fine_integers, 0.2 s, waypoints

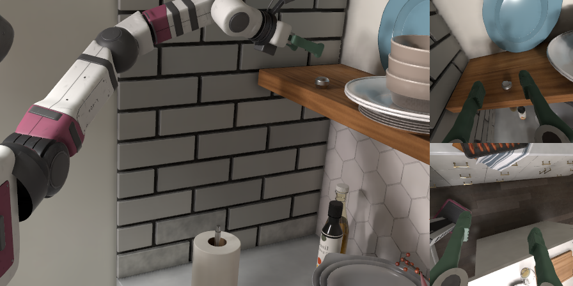R 290 -290 518, 43 -3 -90, 34 -92 19, 100. L 420 721 631, 60 72 -34, 77 -64 0, 62. Camera 591 -571 863, -25 91 -34, 96 29 6
28966,-28952,51802,28995,5760,6548,10000,42048,72079,63054,-20231,-9479,-14267,6214

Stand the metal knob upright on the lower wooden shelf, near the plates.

28977,-28988,51855,28995,5759,6549,10000,41891,71853,63515,-20253,-9481,-14221,6214
